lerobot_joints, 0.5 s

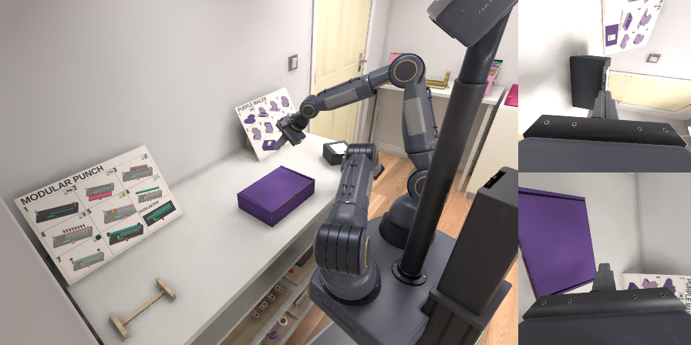R joints -23 30 -4 94 -21 29 -70, 581 -47 1047, 52 27 -81, 82 9 56, 0. L joints -61 97 0 47 55 -48 41, 512 -420 903, 89 -42 -16, 15 -7 99, 0. Torso joints 510. Base. Camera -223 629 1594, 69 -49 -54, -61 -79 -6
{"right_j1.pos": -22.7, "right_j2.pos": 29.6, "right_j3.pos": -3.5, "right_j4.pos": 93.5, "right_j5.pos": -21.0, "right_j6.pos": 28.9, "right_j7.pos": -69.6, "right_grip.pos": 0, "left_j1.pos": -60.8, "left_j2.pos": 96.9, "left_j3.pos": 0.4, "left_j4.pos": 47.4, "left_j5.pos": 55.2, "left_j6.pos": -48.4, "left_j7.pos": 40.7, "left_grip.pos": 0, "t1.pos": 510.3, "forward.pos": 0.0, "left.pos": 0.0, "turn_left.pos": 0.0}

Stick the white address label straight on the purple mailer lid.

{"right_j1.pos": -22.7, "right_j2.pos": 29.6, "right_j3.pos": -3.5, "right_j4.pos": 93.5, "right_j5.pos": -21.0, "right_j6.pos": 28.9, "right_j7.pos": -69.6, "right_grip.pos": 0, "left_j1.pos": -61.1, "left_j2.pos": 91.6, "left_j3.pos": 1.4, "left_j4.pos": 50.5, "left_j5.pos": 56.9, "left_j6.pos": -47.9, "left_j7.pos": 37.6, "left_grip.pos": 0, "t1.pos": 510.3, "forward.pos": 0.1, "left.pos": 0.1, "turn_left.pos": 0.0}
